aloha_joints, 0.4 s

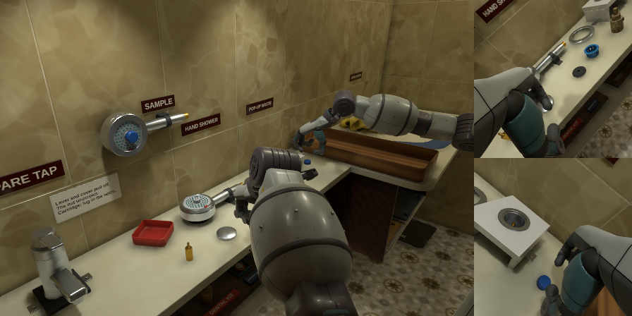R joints 40 49 -17 104 41 -68 19, 716 -399 845, 0 0 -100, 100 7 0, 23, tips 24 28 134, 25 89 135, 9 55 92. L joints 40 47 -29 125 39 -74 21, 597 196 864, -1 1 -100, -91 42 1, 16, tips 24 -33 134, 25 -84 135, 9 -55 93. Torso joints 481. Camera 226 749 1348, 55 -73 -39, -80 -60 -2
[0.693, 0.827, -0.500, 2.185, 0.687, -1.291, 0.372, 0.13, 0.024, -0.033, 0.134, 0.025, -0.084, 0.135, 0.009, -0.055, 0.093, 0.697, 0.850, -0.288, 1.815, 0.714, -1.184, 0.328, 0.20, 0.024, 0.028, 0.134, 0.025, 0.089, 0.135, 0.009, 0.055, 0.092, 0.481]

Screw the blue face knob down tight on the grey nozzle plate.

[0.694, 0.826, -0.501, 2.185, 0.687, -1.292, 0.372, 0.14, 0.024, -0.033, 0.134, 0.026, -0.084, 0.135, 0.009, -0.055, 0.093, 0.685, 0.841, -0.294, 1.804, 0.701, -1.165, 0.326, 0.19, 0.024, 0.028, 0.134, 0.025, 0.089, 0.135, 0.009, 0.055, 0.093, 0.481]
